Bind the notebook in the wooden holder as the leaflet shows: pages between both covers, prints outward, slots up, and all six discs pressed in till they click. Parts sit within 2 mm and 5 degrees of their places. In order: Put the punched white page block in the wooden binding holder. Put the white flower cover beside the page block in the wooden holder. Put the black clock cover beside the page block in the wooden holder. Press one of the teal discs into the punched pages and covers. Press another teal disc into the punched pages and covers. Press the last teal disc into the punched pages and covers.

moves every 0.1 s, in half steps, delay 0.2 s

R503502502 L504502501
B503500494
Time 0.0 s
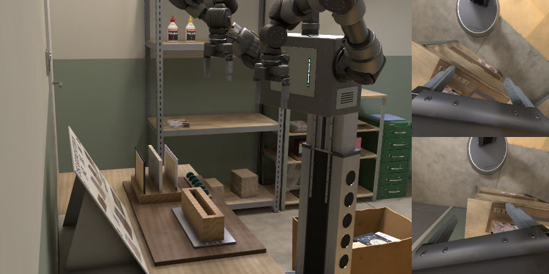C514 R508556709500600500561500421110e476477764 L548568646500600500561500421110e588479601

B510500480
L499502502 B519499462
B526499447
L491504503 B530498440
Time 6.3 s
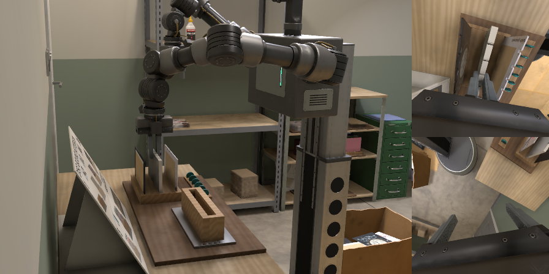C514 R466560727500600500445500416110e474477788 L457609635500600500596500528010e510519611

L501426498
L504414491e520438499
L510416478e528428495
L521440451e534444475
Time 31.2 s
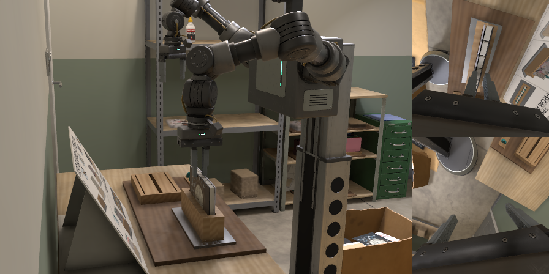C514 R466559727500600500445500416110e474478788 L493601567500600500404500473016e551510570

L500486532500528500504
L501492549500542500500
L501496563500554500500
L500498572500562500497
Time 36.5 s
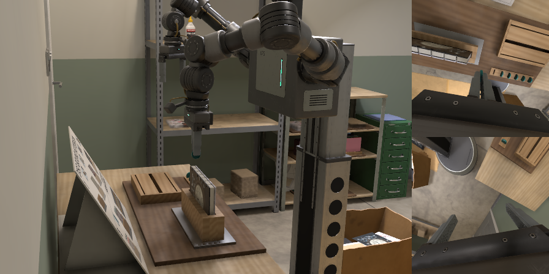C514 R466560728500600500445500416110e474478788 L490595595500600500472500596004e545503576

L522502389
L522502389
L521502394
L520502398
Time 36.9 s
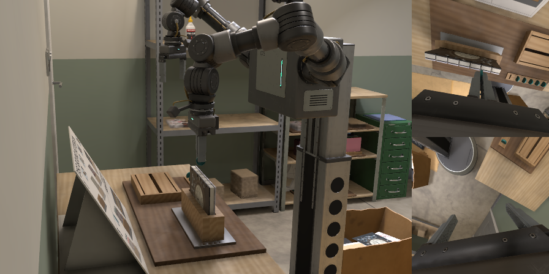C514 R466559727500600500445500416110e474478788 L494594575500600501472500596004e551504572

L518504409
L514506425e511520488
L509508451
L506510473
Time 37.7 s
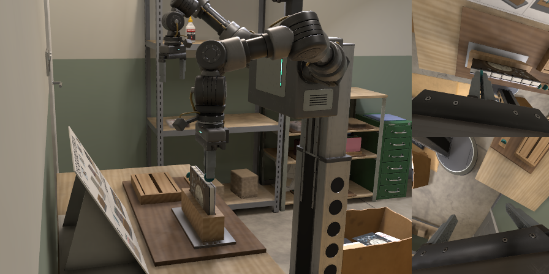C514 R466560727500600500445500416110e474478788 L499597550500600500472500596004e556510567

L500504500
L500508500
L500512500
L500512500
L500512500
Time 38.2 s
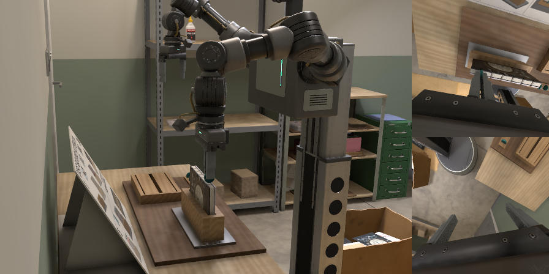C514 R466559727500600500445500416110e474478788 L499598550500600500472500596004e556510567

L500512500
L502510501
L500506500
hold
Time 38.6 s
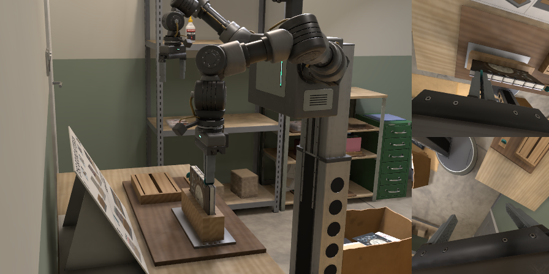C514 R466559727500600500445500416110e474477788 L499600550500600500472500596004e556512567

L500504500
hold
hold
L500500500
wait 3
L498500499500500500515
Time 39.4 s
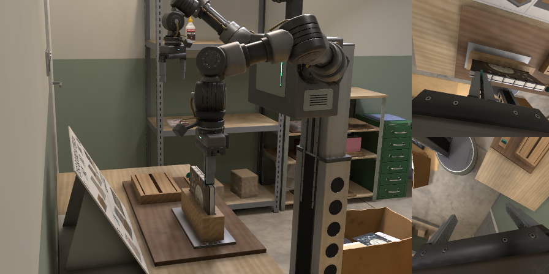C514 R466560727500600500445500416110e474478788 L499600550500600500472500596004e556512567

L498500499500500500510
hold
hold
L502500501
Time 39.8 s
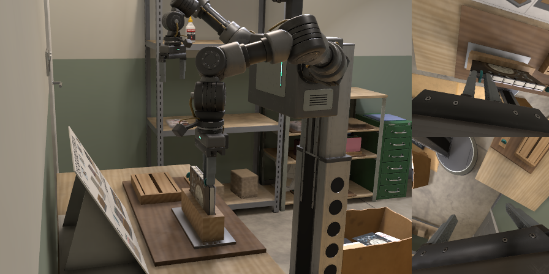C514 R466559727500600500445500416110e474477788 L499600550500600500472500596015e555512567

hold
L500496500
L500488500
L501474503
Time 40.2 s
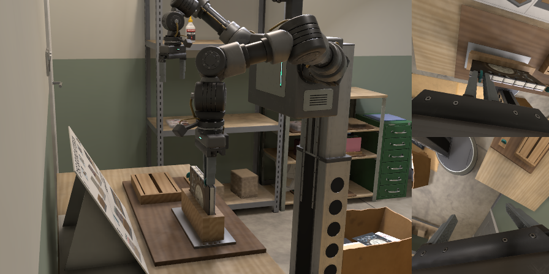C514 R466559727500600500445500416110e474477788 L499600550500600500472500596014e555512567

L501458503
L499454512500500500503
L497468529
L495488554
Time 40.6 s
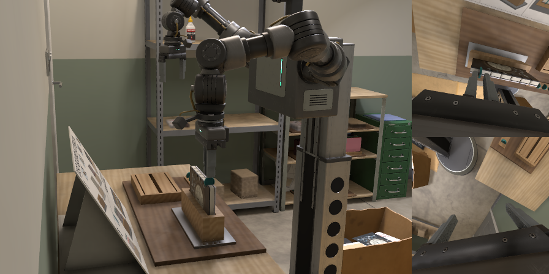C514 R466559727500600500445500416110e474477788 L499594551500600500472500596014e556509567

L490502580
L486510599
L486512611
L486512614e477496513
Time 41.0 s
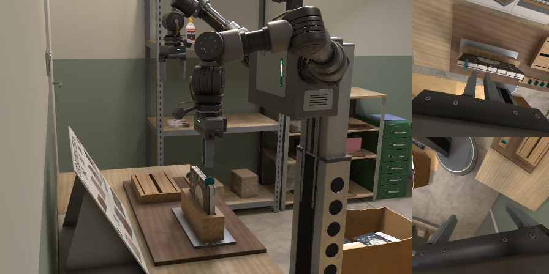C514 R466559727500600500445500416110e474477788 L497593565500600500472500596017e556507568

L486512614e468494519
L488514615e461498522
L488518615e454504525
L490526611e450508527
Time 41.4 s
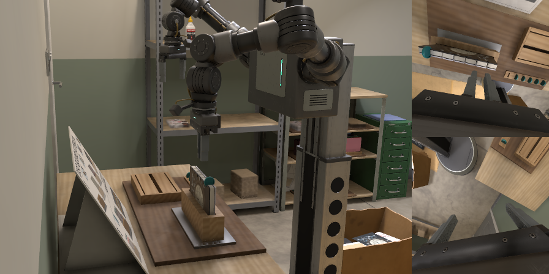C514 R466559727500600500445500416110e474478788 L495595585500600499472501596017e552506570

L493538606e447516529
L500550601e448524527
L503560596
L505566593
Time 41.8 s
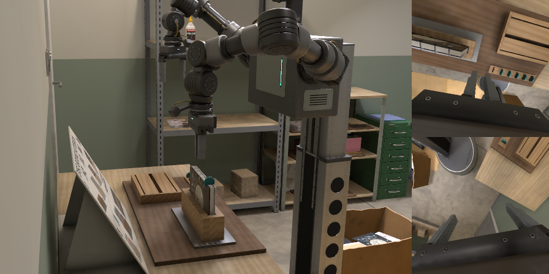C514 R466560727500600500445500416110e474477788 L493602609500600499472501596017e539509578

L506570588
L507570579
L504568558
L504558534
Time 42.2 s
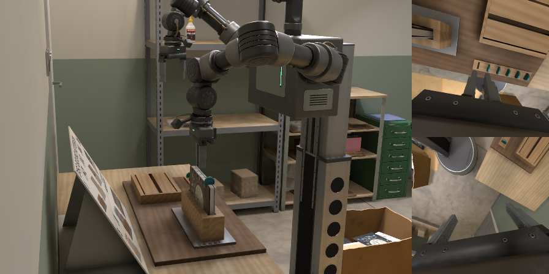C514 R466559727500600500445500416110e474477788 L494614625500600499472501596017e530516583

L503542514
L501526503
L500512500
hold
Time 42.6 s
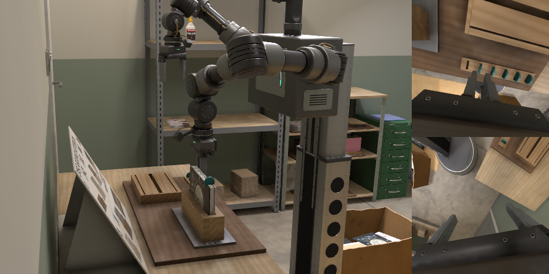C514 R466559727500600500445500416110e474477788 L494625631500600500472500596017e523526588

hold
hold
L501508498
L501518498
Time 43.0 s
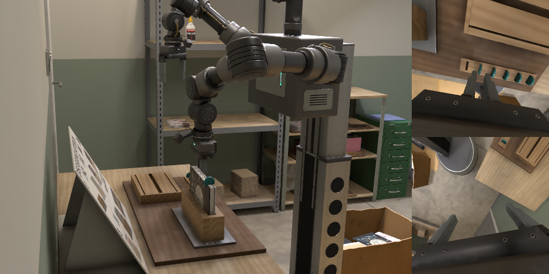C514 R466559727500600500445500416110e474477788 L494626632500600500472500596017e523526588

L501530498e495516504
L500538500
L500534500
L500524500
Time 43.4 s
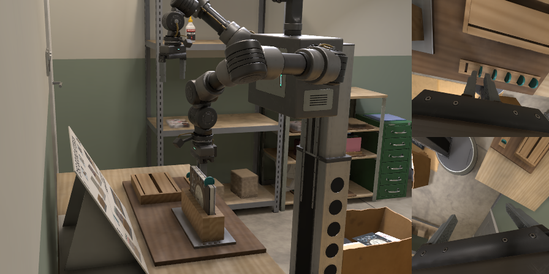C514 R466560727500600500445500416110e474478788 L494630631500600500472500596017e523528588

hold
hold
hold
L500500500500500500483
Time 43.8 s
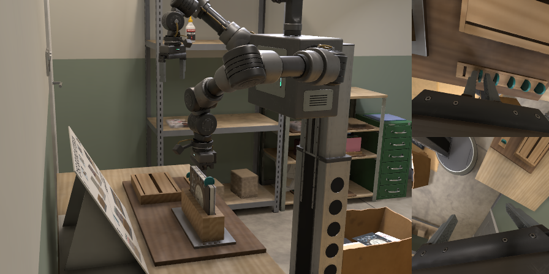C514 R466559727500600500445500416110e474478788 L494634631500600500472500596017e522532588

hold
hold
hold
hold
hold
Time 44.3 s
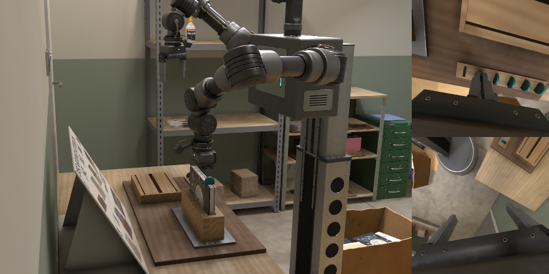C514 R466559727500600500445500416110e474478788 L494634631500600500472500596004e522532588

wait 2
L500488500
L501470498
L499444490
L496422478
L491412456
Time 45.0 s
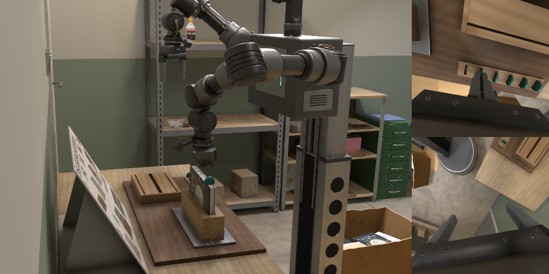C514 R466560727500600500445500416110e474478788 L494629630500600500472500596004e523528587

L487410433
L484410419e554434466
L483412414e552436473
L484416412
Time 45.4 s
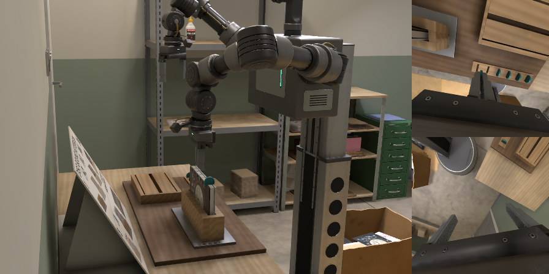C514 R466559727500600500445500416110e474478788 L492613621500600500472500596004e529518583

L488424410
L498444400
L508466387
L516486380
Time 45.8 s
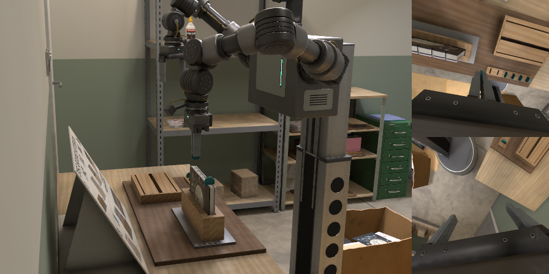C514 R466560727500600500445500416110e474477788 L490596600500600500472500596004e542506576

L519498378e545502472
L521502379e540504476
L521502384e533508479
L519502397e523510484
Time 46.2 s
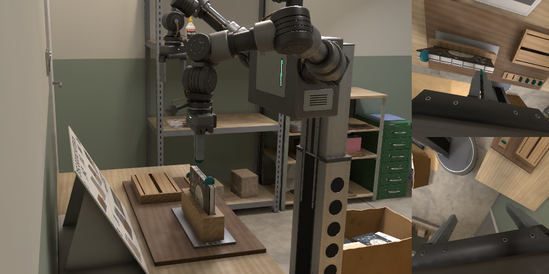C514 R466559727500600500445500416110e474478788 L493594576500600501472500596004e552507570

L515506416e514508490
L510510442e506508494
L506512466e505506496
L503508485
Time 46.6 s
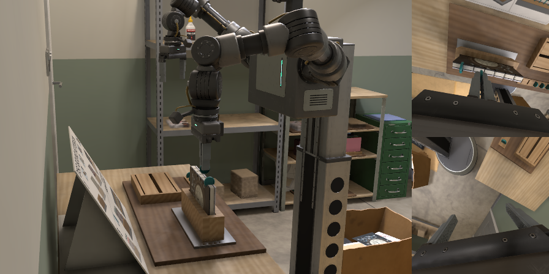C514 R466559727500600500445500416110e474477788 L496595560500600500472500596004e555508568

hold
hold
hold
hold
L500504500
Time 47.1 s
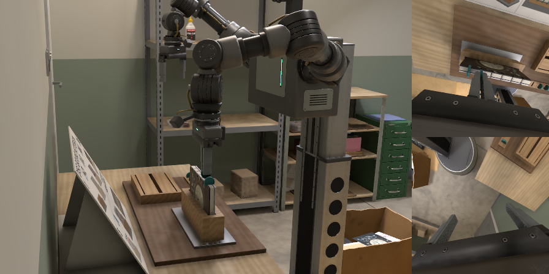C514 R466559727500600500445500416110e474477788 L497597557500600500472500596004e555509568

L502510501
L502512501
L500512500
L500512500
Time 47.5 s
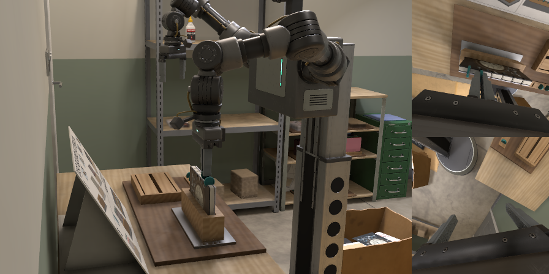C514 R466559727500600500445500416110e474477788 L497598557500600500472500596004e555510568

L500512500
L500510500
L500506500
hold
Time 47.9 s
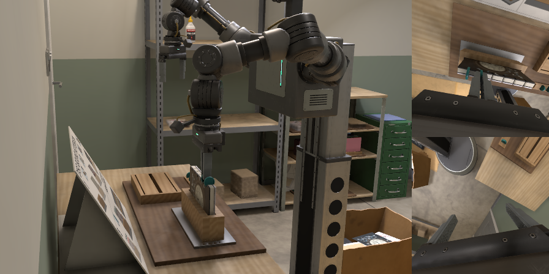C514 R466559727500600500445500416110e474477788 L497600557500600500472500596004e555511567

L500504500
hold
hold
L500500500
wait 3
L500500500500500500515
